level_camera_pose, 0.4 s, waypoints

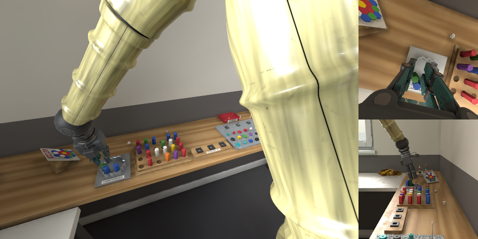R -316 426 387, -9 95 28, 95 -1 32, 23. Camera 511, 0 53 85, 100 0 0
R421607347491595528595499532023

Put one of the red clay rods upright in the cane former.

R425602352491595528594499533026
